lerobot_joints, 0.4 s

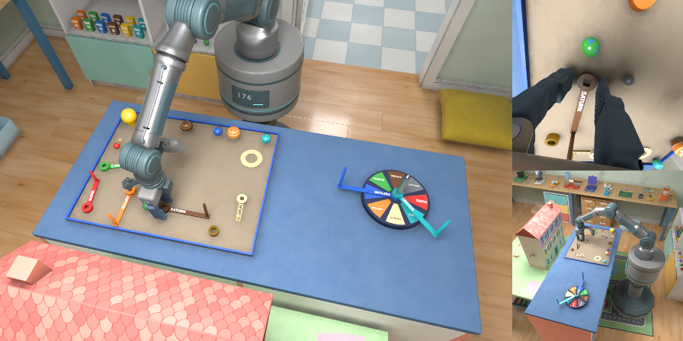R joints 12 58 70 -1 58 -101, 678 -136 28, -10 0 -99, -99 -1 10, 40. Torso joints 120. Base. Camera 1153 265 1009, -54 -14 -83, -22 97 -1
{"j1.pos": 11.5, "j2.pos": 57.6, "j3.pos": 69.9, "j4.pos": -1.1, "j5.pos": 58.1, "j6.pos": -101.5, "grip.pos": 44, "t1.pos": 120.3, "forward.pos": 0.0, "left.pos": 0.0, "turn_left.pos": 0.0}

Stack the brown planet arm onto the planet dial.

{"j1.pos": 11.5, "j2.pos": 58.4, "j3.pos": 69.6, "j4.pos": -1.1, "j5.pos": 57.5, "j6.pos": -101.5, "grip.pos": 44, "t1.pos": 120.3, "forward.pos": 0.0, "left.pos": 0.0, "turn_left.pos": 0.0}
